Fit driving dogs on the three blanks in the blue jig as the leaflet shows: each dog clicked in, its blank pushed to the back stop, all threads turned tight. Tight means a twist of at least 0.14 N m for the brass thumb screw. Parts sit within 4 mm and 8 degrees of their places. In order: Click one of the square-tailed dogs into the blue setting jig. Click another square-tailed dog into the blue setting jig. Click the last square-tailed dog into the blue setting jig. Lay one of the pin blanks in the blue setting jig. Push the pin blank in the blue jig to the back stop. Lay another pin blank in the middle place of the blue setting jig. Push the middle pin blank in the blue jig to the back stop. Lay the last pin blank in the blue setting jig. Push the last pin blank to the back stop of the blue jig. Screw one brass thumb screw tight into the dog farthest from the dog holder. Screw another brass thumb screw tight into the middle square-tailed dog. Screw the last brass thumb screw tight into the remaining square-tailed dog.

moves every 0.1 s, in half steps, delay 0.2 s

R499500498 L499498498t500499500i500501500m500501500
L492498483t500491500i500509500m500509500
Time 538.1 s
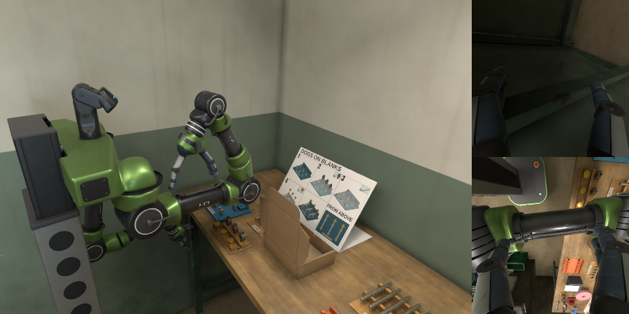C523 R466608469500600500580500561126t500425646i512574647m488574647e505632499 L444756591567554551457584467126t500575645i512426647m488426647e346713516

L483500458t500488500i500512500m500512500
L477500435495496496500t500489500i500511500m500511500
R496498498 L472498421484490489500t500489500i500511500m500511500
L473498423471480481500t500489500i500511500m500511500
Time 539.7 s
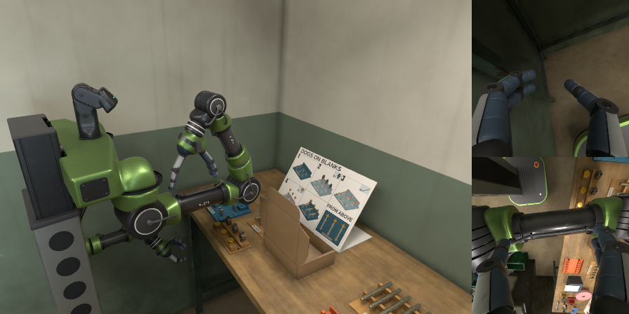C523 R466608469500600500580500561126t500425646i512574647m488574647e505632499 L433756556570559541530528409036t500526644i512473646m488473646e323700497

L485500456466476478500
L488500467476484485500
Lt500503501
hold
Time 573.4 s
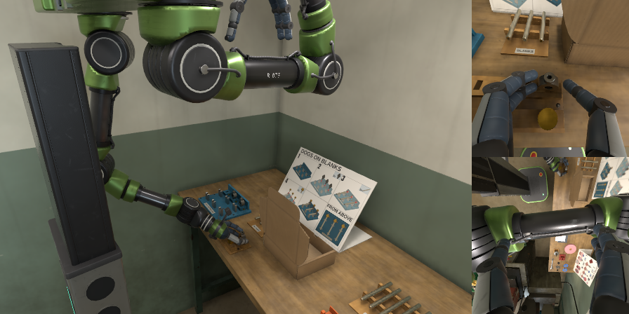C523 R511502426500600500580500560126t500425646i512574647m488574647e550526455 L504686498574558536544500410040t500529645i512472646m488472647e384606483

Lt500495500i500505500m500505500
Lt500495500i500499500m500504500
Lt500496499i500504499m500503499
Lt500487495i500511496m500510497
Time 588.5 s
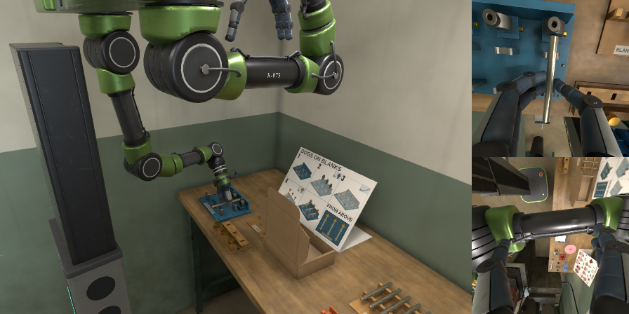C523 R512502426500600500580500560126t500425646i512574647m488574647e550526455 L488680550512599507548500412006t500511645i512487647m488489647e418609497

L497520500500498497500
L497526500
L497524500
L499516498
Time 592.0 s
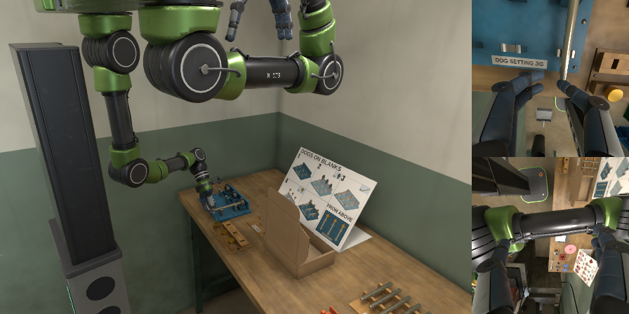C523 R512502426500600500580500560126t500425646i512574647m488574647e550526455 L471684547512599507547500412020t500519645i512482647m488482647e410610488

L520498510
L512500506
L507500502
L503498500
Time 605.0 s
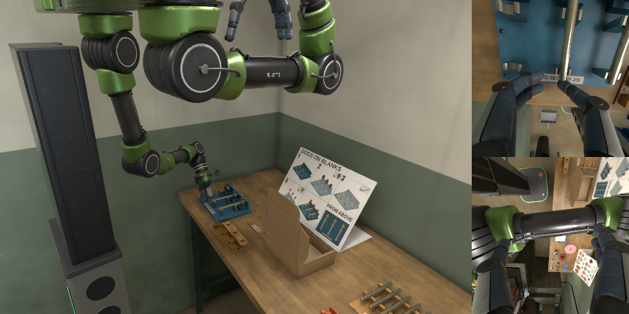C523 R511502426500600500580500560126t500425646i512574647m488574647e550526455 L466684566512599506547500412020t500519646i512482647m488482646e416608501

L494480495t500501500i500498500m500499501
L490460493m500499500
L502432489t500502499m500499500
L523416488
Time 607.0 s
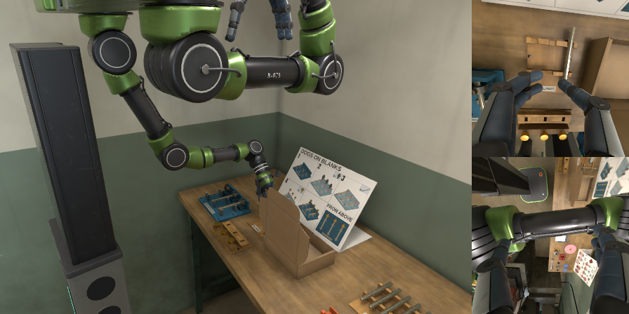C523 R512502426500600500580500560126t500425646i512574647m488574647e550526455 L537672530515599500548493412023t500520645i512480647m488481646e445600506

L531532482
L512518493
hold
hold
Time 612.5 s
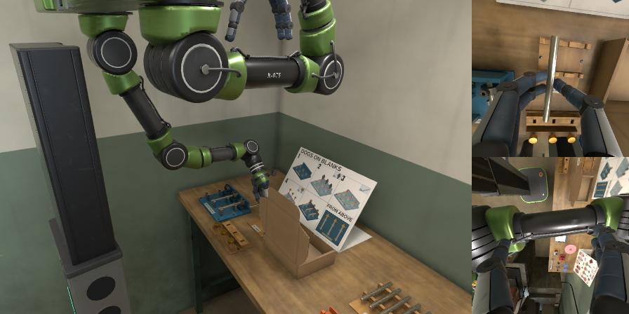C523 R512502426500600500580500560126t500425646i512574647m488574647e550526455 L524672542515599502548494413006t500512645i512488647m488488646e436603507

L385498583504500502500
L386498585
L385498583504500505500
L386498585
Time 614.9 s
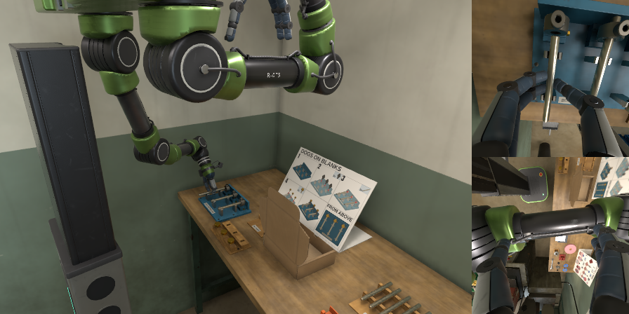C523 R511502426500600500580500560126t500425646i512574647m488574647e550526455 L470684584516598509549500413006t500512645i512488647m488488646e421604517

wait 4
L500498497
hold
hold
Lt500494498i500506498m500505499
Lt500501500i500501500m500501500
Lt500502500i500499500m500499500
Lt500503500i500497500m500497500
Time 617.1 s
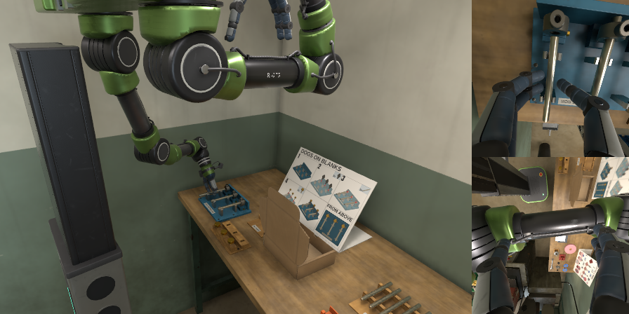C523 R511502426500600500580500560126t500425646i512574647m488574647e550526455 L470684584516598509549500413019t500519645i512482647m488482647e421604517

L441470481500502503500
L413484473498502504500
L397494469496502505500
L406508470496502505500
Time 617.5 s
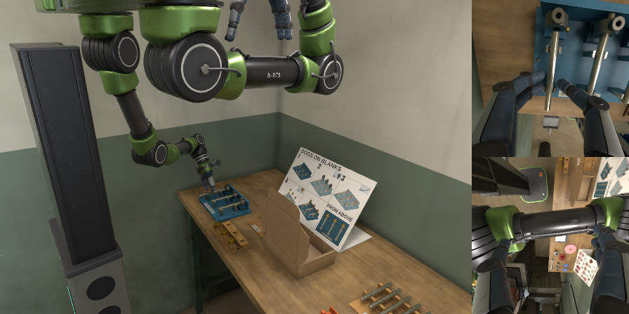C523 R511502426500600500580500560126t500425646i512574647m488574647e550526455 L464679582515598509548500413019t500519645i512482647m488482647e418606512

L430526480
L464534489498500504500
L494528499
L514516509
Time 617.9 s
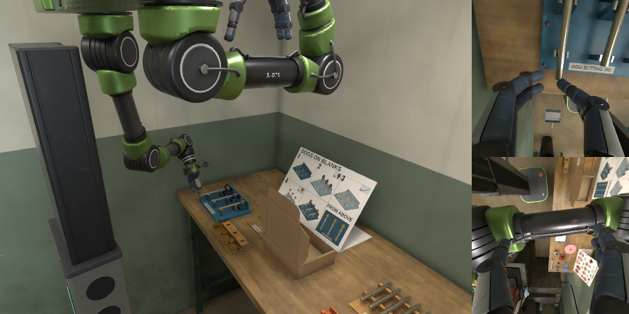C523 R511502426500600500580500560126t500425646i512574647m488574647e550526455 L450681578513599507547500412019t500519645i512482647m488482647e414607508

L525506514
L529500516
L530498513
L527498513
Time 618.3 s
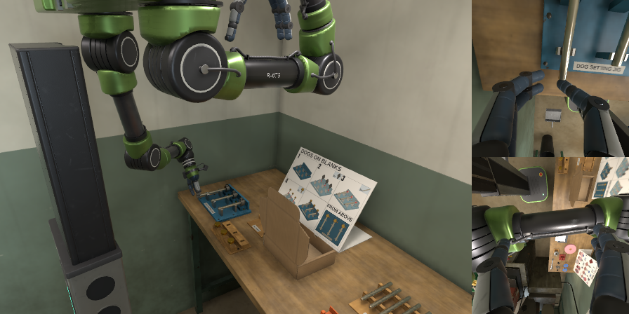C523 R511502426500600500580500560126t500425646i512574647m488574647e550526455 L452684579512599506548500412019t500519645i512482647m488482647e416606511

L524498512
L518498507
L511498504
hold
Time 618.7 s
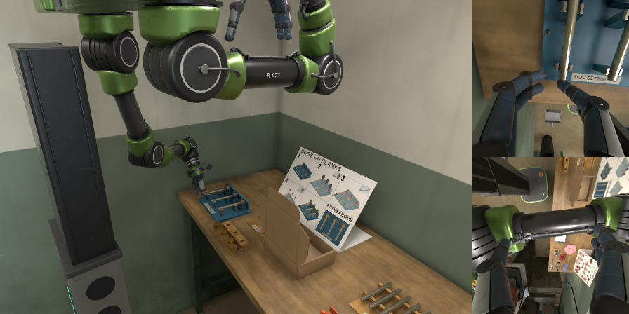C523 R511502426500600500580500560126t500425646i512574647m488574647e550526455 L456685582512599506548500412019t500519645i512482647m488482647e417605514

hold
hold
Lt500501501
L500496500t500505501i500496500m500496500
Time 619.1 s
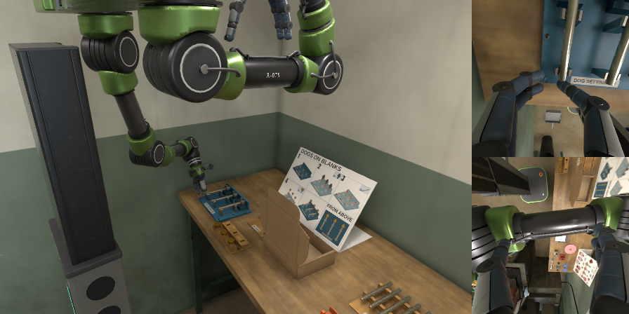C523 R511502426500600500580500560126t500425646i512574647m488574647e550526455 L457685582512599506548500412019t500519645i512482647m488482647e418605515

L494482495t500509501i500493500m500493500
L488464491t500510500
L493436488500492500500t500508500
L502418483498484501500t500502500
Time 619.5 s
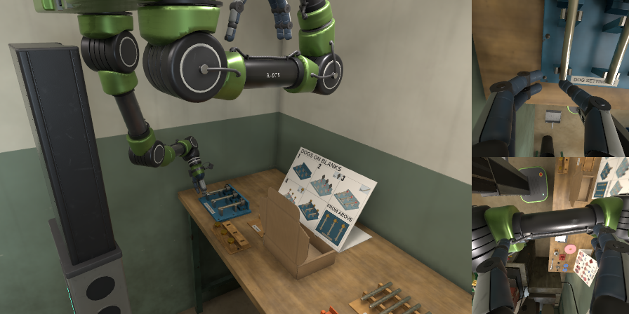C523 R511502427500600500580500560126t500425646i512574647m488574647e550526455 L457682582512599506548500412031t500526646i512477647m488477647e417605513

L517428460494468502500t500498500
L527450435491454502500
L532474416490442500500
L534486412491436502500
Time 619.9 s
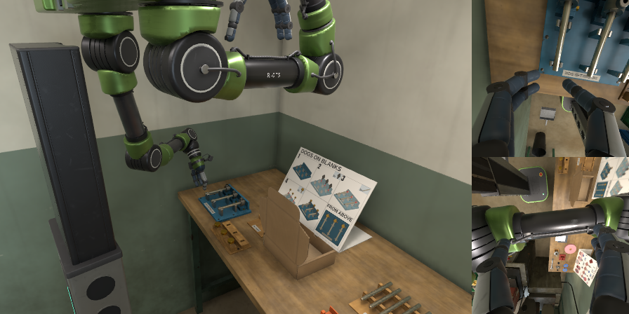C523 R511502426500600500580500560126t500425646i512574647m488574647e550526455 L458672578511599506557499418035t500527646i512476647m488476647e416607509

L533490413491436502500
L533492413493436500500
L532492412493436500500
L534492408493434500500
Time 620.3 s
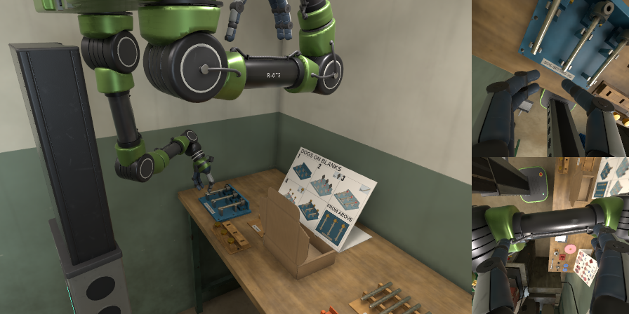C523 R511502426500600500580500560126t500425646i512574647m488574647e550526455 L464669563507600504585497447034t500526646i512475647m488476647e411610490

L535490399494434502500
L539490389494436502500
L547488373494440505500
L552492362495444506500
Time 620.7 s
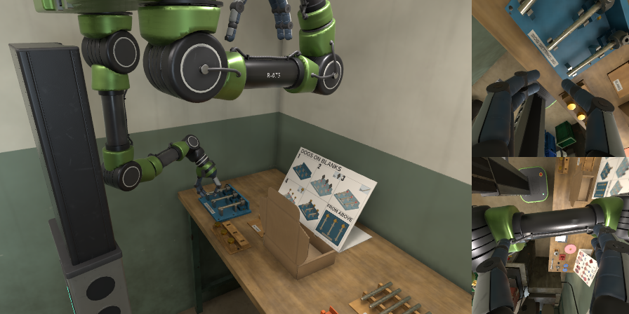C523 R511502426500600500580500560126t500425646i512574647m488574647e550526455 L470668547503600503598497483034t500526646i512475647m488476647e402609477

L550506366495448506500
L543526386496452505500
L529544421497462502500
L515552454498472501500t500499500
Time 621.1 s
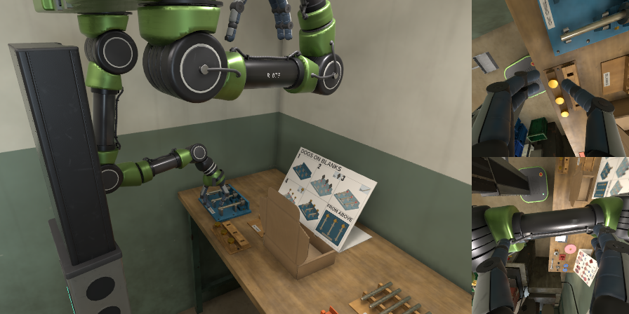C523 R511502426500600500580500560126t500425646i512574647m488574647e550526455 L478669525498600501599502513034t500526646i512475647m488476647e391607474

L506540478
hold
hold
hold
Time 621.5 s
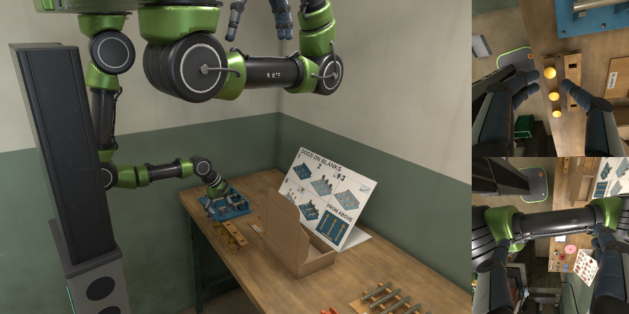C523 R512502426500600500580500560126t500425646i512574647m488574647e550526455 L481675520497600500597503525033t500526646i512475647m488476647e389607476

hold
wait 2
L498500501
hold
hold
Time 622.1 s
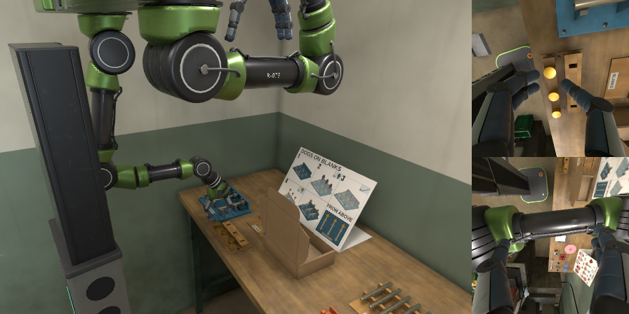C523 R511502426500600500580500560126t500425646i512574647m488574647e550526455 L481676519497600500597503525033t500525646i512475647m488476647e389607476

hold
L497518500
L497534500
L497542500
L499538498
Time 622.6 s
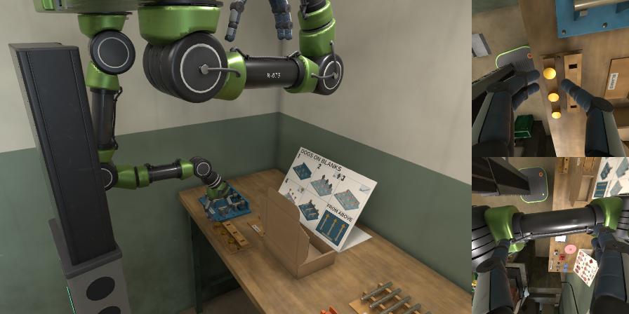C523 R511502426500600500580500560126t500425646i512574647m488574647e550526455 L481677520497600500597503525033t500525646i512475647m488476647e389607477

L500534500
L500528500
L499518498
L499508498
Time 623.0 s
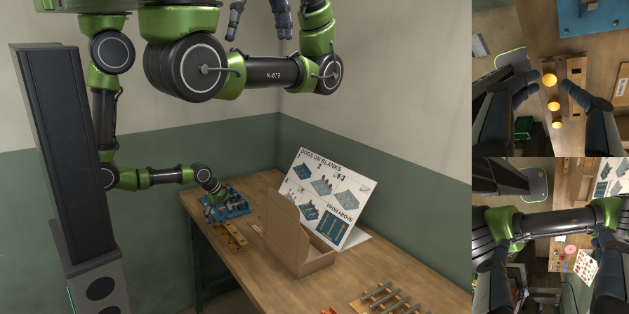C523 R511502426500600500580500560126t500425646i512574647m488574647e550526455 L481684520497600499597503525033t500525646i512475647m488476647e390607477

hold
hold
hold
Lt500491500i500510500m500509500
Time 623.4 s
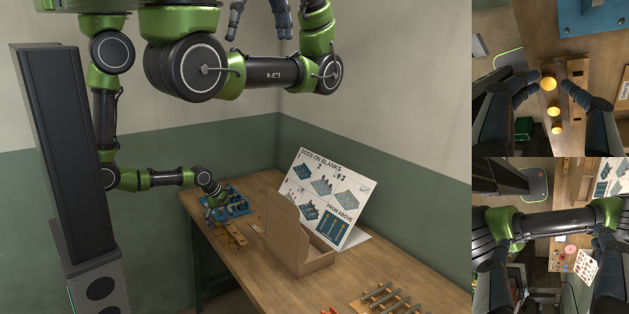C523 R511502426500600500580500560126t500425646i512574647m488574647e550526455 L481686520497600500597503525033t500525646i512475647m488476647e391607477

Lt500497499i500503499m500502499
Lt500494498i500506498m500505499
Lt500494500i500506500m500505500
Lt500496500i500504500m500504500
Lt500502500i500499500m500504500
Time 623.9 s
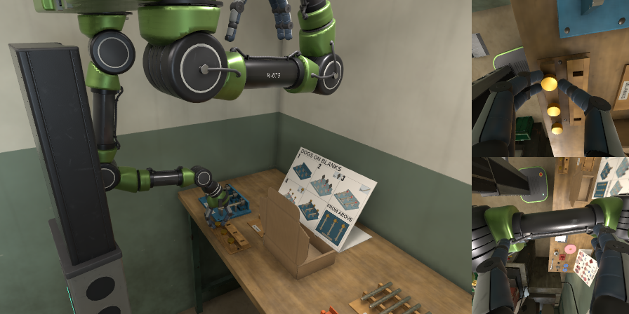C523 R511502426500600500580500560126t500425646i512574647m488574647e550526455 L481686520497600500597503525021t500519645i512482646m488481646e391607477

Lt500499499i500502499m500501499
Lt500494498i500505498m500503499
Lt500490497i500507498m500504498
Lt500493498i500505499m500503499
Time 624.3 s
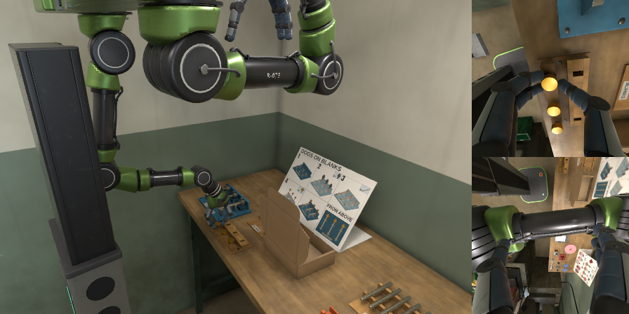C523 R511502426500600500580500560126t500425646i512574647m488574647e550526455 L481686520497600500597503525020t500519645i512482646m488483646e391607477

L497490500m500504499
L497470500i500506499
L499446498i500506498
L500426500
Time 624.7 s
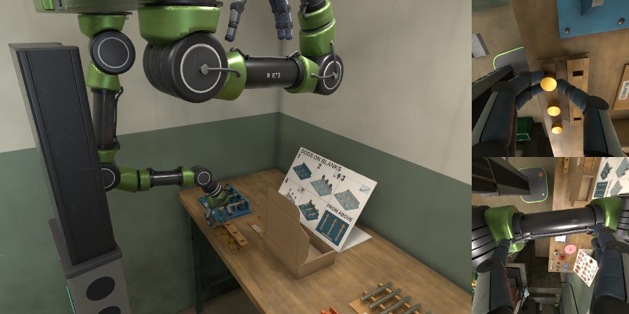C523 R512502426500600500580500560126t500425646i512574647m488574647e550526455 L480684520497600499597503525018t500517645i512482647m488483646e390607477

L499408506
L500394520500496500500
L502402546500488500500
L507430580500478500500t500494498i500506498m500505498
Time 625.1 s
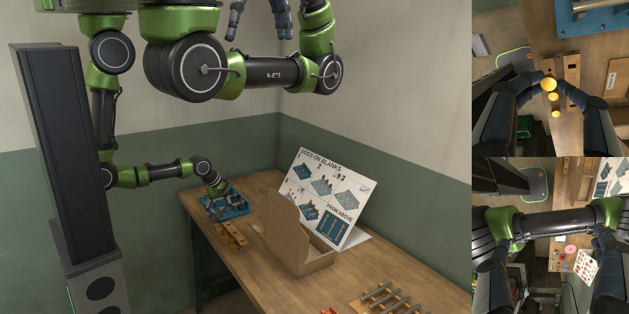C523 R511502426500600500580500560126t500425646i512574647m488574647e550526455 L481670521497600500597503526018t500517645i512482647m488483646e389607476

L510460607498470501500t500493498i500507498
L512482623498466501500
L511492632500466500500
L511496632503468500500t500492497i500508497m500506498
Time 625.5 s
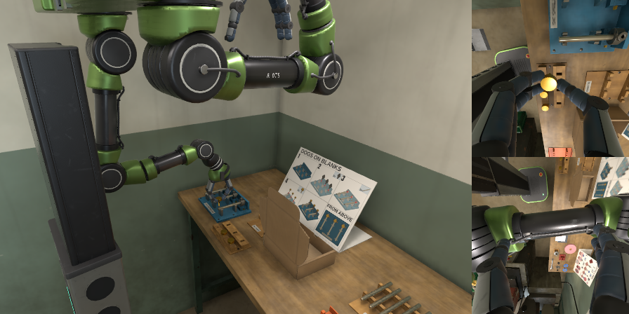C523 R511502426500600500580500560126t500425646i512574647m488574647e550526455 L482662536497600498592503540017t500517645i512483647m488483646e398609479

L511498632503470500500
L511498632501472502500
L511498632500474500500
L511498632502474499500
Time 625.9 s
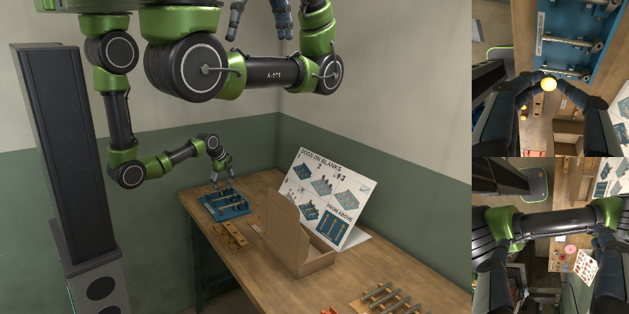C523 R511502426500600500580500560126t500425646i512574647m488574647e550526455 L485662558498600498583503555017t500517645i512483646m488483646e410610488

L511498632503476500500
L511496629503478500500
L509502616503482500500
L506516592502486499500
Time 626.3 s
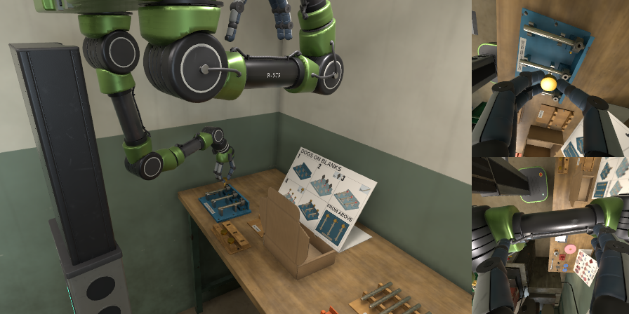C523 R511502426500600500580500560126t500425646i512574647m488574647e550526455 L487662580498600497575503567017t500517645i512483646m488483646e421608502

L504530562
L501540532
L500536513
L498522501
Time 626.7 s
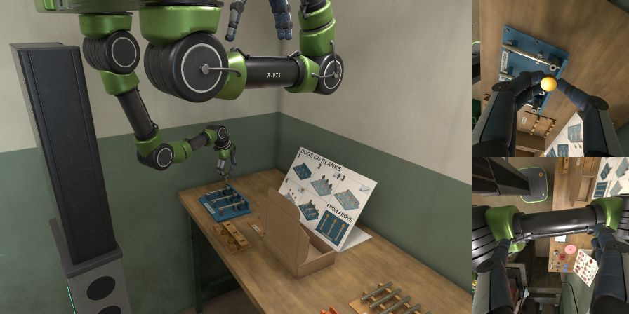C523 R511502426500600500580500560126t500425646i512574647m488574647e550526455 L488665593498600497571503571017t500517645i512483646m488483646e426605510

hold
hold
hold
L499504498
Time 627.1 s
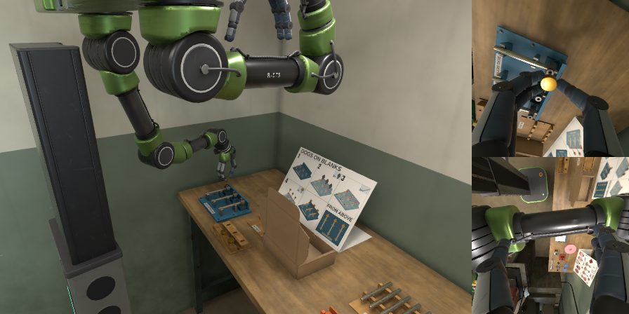C523 R511502426500600500580500560126t500425646i512574647m488574647e550526455 L488669594498600498570503571017t500517645i512483646m488483646e427605512

L499508498
L499510498
L499510498
hold
hold
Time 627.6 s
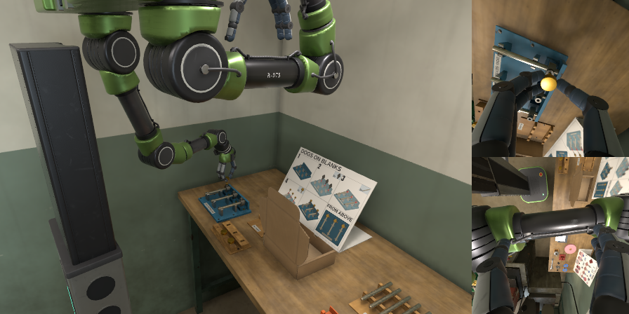C523 R511502426500600500580500560126t500425646i512574647m488574647e550526455 L488671594498600498570503571017t500517645i512483646m488483646e427604512

L499500498
hold
hold
hold
L499502498t500491497i500509497m500507498
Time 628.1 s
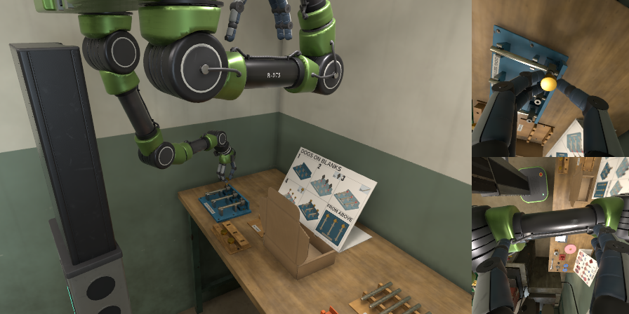C523 R511502426500600500580500560126t500425646i512574647m488574647e550526455 L488672594498600498570503571017t500517645i512483646m488483646e427604512

L499508498
L499510498500502500500t500490497
L499510498500510500500t500494498i500507498m500505499
L499506498500528500500
L500502497500552500500
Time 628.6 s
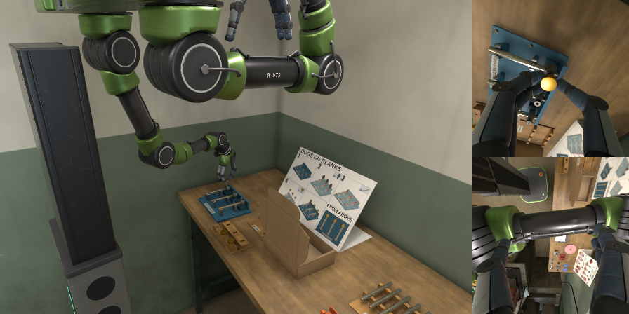C523 R511502426500600500580500560126t500425646i512574647m488574647e550526455 L488673594498600498572503570017t500517645i512483646m488483646e427604512

L499500496501584502500t500493498m500505498
L499502496500610503500t500492497i500508497m500506498
L499502496500626503500t500492498i500507498m500505498
L499500496498634504500t500491497
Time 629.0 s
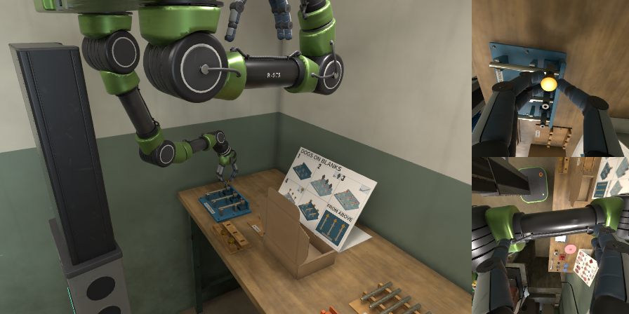C523 R511502426500600500580500560126t500425646i512574647m488574647e550526455 L488673594496600499593504536017t500518645i512483646m488484646e428603516

L499500496500638507500t500490497i500508497m500506498
L501502494502638509500i500509497m500507498
L500502493506638511500
L498502494508638511500
